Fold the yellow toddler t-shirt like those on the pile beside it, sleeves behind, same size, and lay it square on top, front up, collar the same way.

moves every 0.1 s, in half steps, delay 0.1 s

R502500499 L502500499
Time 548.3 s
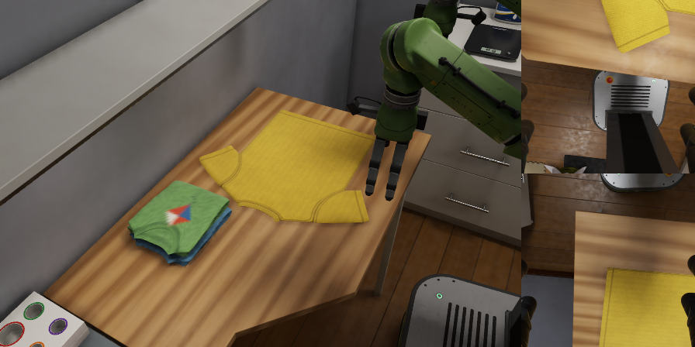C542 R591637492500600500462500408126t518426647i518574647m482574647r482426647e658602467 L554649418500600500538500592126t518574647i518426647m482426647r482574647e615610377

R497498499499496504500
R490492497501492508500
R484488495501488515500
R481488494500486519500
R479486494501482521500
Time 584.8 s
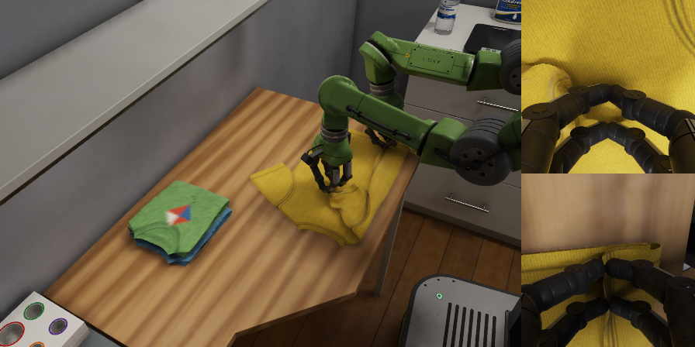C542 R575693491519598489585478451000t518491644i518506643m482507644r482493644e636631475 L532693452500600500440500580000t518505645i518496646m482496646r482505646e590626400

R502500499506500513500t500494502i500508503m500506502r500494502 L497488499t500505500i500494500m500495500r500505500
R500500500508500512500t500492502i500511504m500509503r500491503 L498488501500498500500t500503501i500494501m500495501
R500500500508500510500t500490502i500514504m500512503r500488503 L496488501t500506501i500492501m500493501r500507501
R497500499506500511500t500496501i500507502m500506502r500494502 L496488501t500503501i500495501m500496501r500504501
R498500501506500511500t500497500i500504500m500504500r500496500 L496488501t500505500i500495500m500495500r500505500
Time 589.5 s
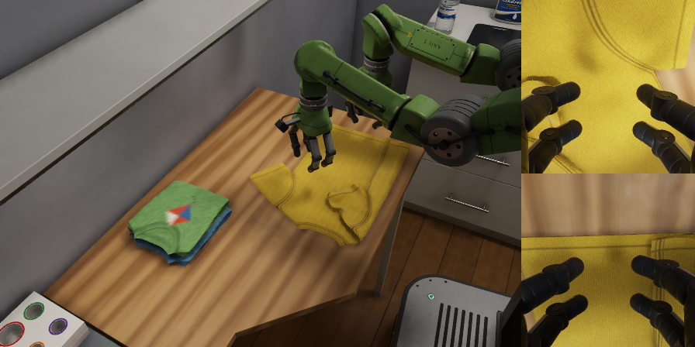C542 R562679499499600500587500450038t518473647i518527647m482527647r482473647e633630473 L521677458500600500453500588045t518531647i518469647m482469647r482530647e577619405

R534500501 L534500501 B515508500
R534500501 L534500501 B515508500
R534500501 L534498501 B515508500
R534498501 L534500501 B515507500
R534498501 L534500501 B514507500
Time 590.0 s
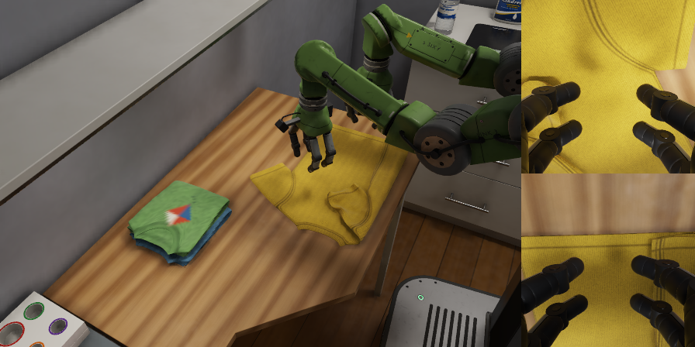C542 R561679499499600500587500450038t518473647i518527647m482527647r482473647e632631470 L521676458500600500453500588045t518531647i518469647m482469647r482530647e574622402

R532500502 L532500502 B514507500
R530500502 L530498502 B513506500
R528500501 L528498501 B512506500
R523498500 L523498500 B510505500
R521498499 L521498499 B509504500
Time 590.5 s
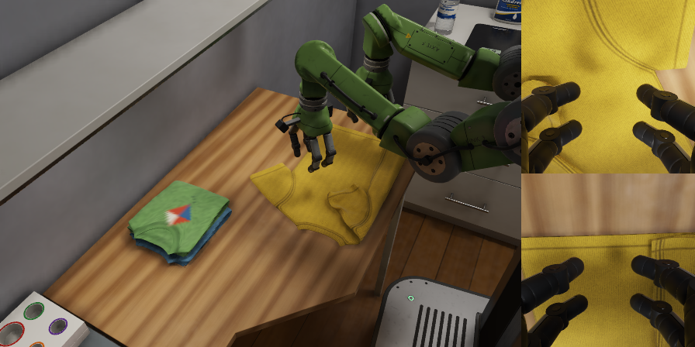C542 R562679499499600500587501450038t518473647i518527647m482527647r482473647e631630467 L521676458500600500453500588045t518531647i518469647m482469647r482530647e571623400

R519500500 L518500498 B507503500
R515500499 L515498501 B506503500
R508500499
R504498499 L504498499 B502501500
L504500499
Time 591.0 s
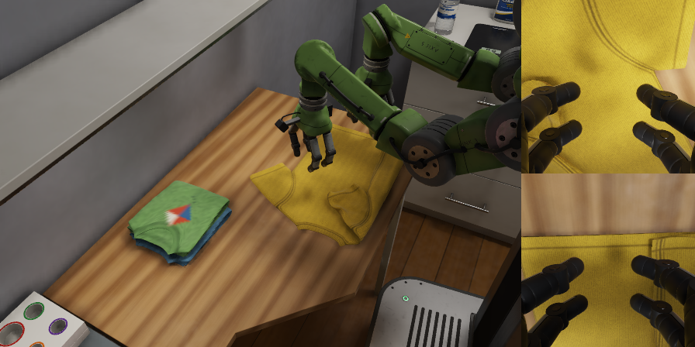C542 R561679499499600500587500450038t518473647i518527647m482527647r482473647e630630465 L521676458500600500453500588045t518531647i518469647m482469647r482530647e569624398

hold
R502500499
hold
hold
R491502505 L490502501
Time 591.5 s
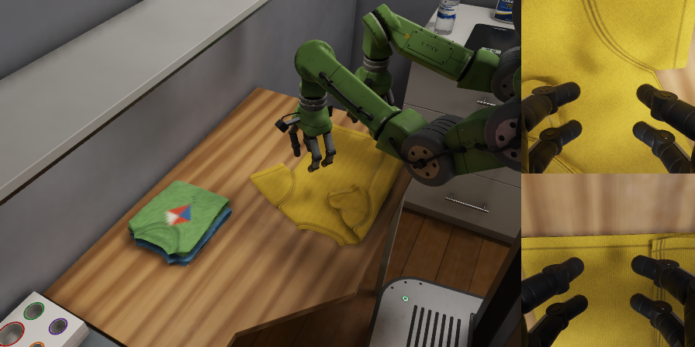C542 R561679499500600500587500450038t518473647i518527647m482527647r482473647e629630465 L521676458500600500453500588045t518531647i518469647m482469647r482530647e569624398

R482504510i500499500 L479506505
R475506515 L469510508
R474506515499500498500t500501500m500499500 L467512509
R472506516 L468510511500500500500
R472508516i500499499m500498499r500502499 L468510511498500501500
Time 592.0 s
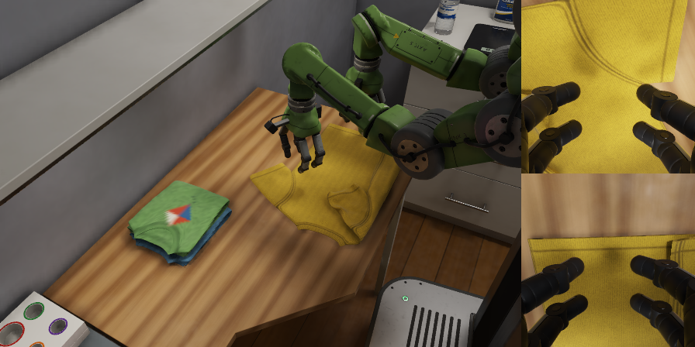C542 R557681502500600499587499450037t518473647i518526647m482527647r482473647e624631468 L515679460501600500453500588045t518531647i518469647m482469647r482530647e565623402

R474510515500500500500m500499500r500501500 L467512509
R474508515499500498500t500501500i500498500m500498500r500502500 L467512509500502500500
R472508516i500499500m500499500r500501500 L467514509500502500500
R472510516i500500501 L467512509
R474512515500500500500t500501500 L469514508
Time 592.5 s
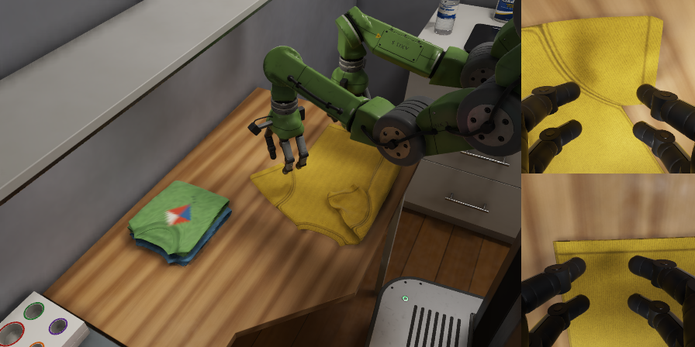C542 R548684507502600499587498450034t518475647i518525647m482525647r482475647e616631472 L505683463501600498454502589045t518531647i518469647m482469647r482530647e558620407

R477510514i500499500m500499500r500501500 L473514507500500500500
R480510511499500498500 L475514506
R482512510 L479512505498500501500
R485512507 L482514504
R487512506 L486514503
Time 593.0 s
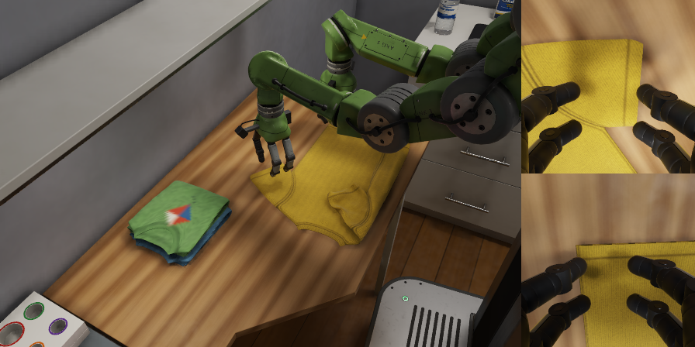C542 R543687510504600498587496450033t518476647i518524647m482524647r482476647e609630476 L499686465502600497454503589045t518531647i518469647m482469647r482530647e552616412

R491512503500500500500 L491514503
R496512501m500501500 L494512502
R498510501 L497514499
R499510498 L499512498
R499512498 L499512498
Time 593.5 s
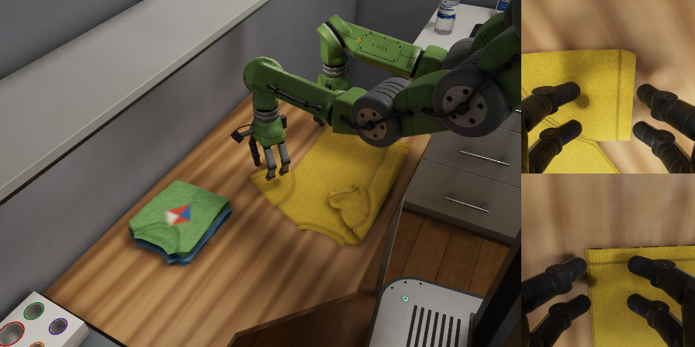C542 R541691512504600498587496450032t518476647i518524647m482524647r482476647e607630477 L496691466502600497454504589045t518531647i518469647m482469647r482530647e549615414

R499512498 L500512500
R500512500 L500512500
R500510500 L502510499
R499510498 L501510497
R499510498 L499508498
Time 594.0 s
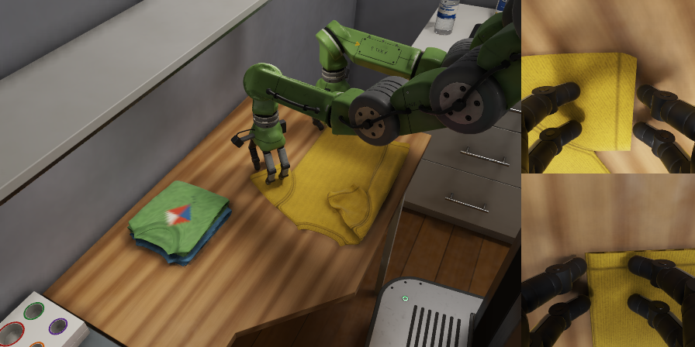C542 R540694512504600498587496450032t518476647i518524647m482525647r482476647e606631477 L496694467502600497454503589045t518531647i518469647m482469647r482530647e548615415

R501508497 L499508498
R502506499 L501506497
R502504499 Lr500501500
Rr500499500 L503504497
Rm500499500
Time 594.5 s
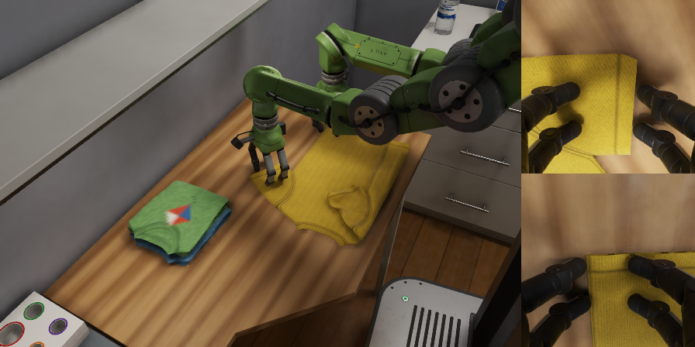C542 R540696512503600498587496450032t518476647i518524647m482525647r482477647e606631477 L495695467501600497454503589045t518531647i518469647m482469647r482530647e548614415

Ri500501500 Lr500501500
Rt500502500i500499500m500498500r500501500 Lt500498500i500503500m500503500r500498500
R503502497t500506499i500491498m500491498r500508498 L502504495t500493498i500509498m500509498r500491498
R505504496t500513496i500481494m500481494r500519494 L504504492t500485496i500521494m500521494r500479495
R505502496t500521492i500470487m500470487r500530487 L506504492t500475491i500534486m500534486r500466487
R505500496t500519492i500474488m500474488r500526488 L506502494t500475490i500534484m500534484r500466484
R505498496t500509497i500488496m500486495r500514495 L504498494t500485495i500519493m500519493r500481492
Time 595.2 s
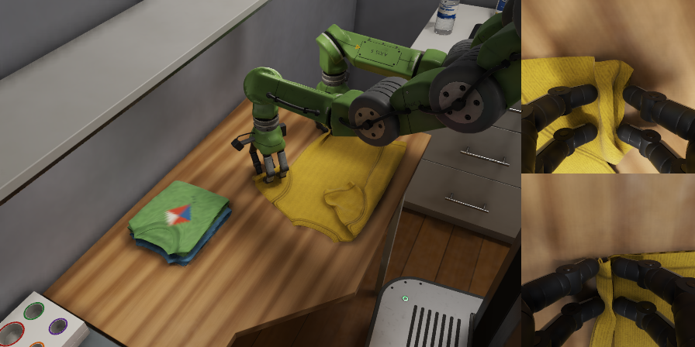C542 R541696512504600498587496450009t518486644i518511643m482511643r482489643e607631477 L496696466501600497454503589019t518519644i518484643m482484643r482516643e548615415

R505498496t500505499i500493499m500491498r500509498 L504498492t500491498i500510498m500513496r500487496
R505498496t500503500i500497500m500495499r500506499 L504498492t500496500i500504500m500507499r500493499
Rt500503500i500498500m500496499r500504499 L504500492t500503502i500495503m500498502r500502502
R505500496t500502500i500500501m500498500r500502500 L504500492t500508503i500488505m500491504r500510504
R505500496r500503500 L504498492t500506503i500489505m500492504r500509504
